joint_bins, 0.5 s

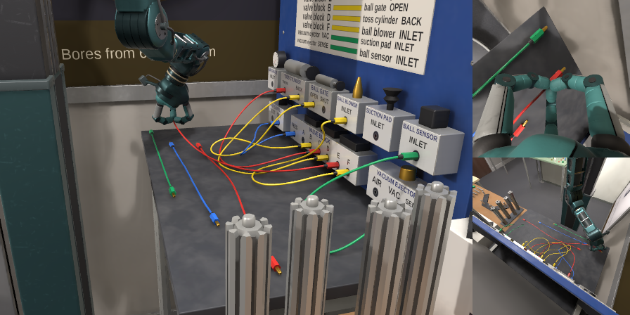R joints -56 1 81 33 -92 21, 194 345 51, 6 52 -85, 90 33 26, 1, tips 0 -11 136, 6 3 133, -9 5 137. Torso joints 841. Base. Camera 55 -895 375, 25 91 -34, 97 -26 1

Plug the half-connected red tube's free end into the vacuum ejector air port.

168 97 204 125 102 160 0 128 130 127 125 126 126 131 126 126 128 128 128 128
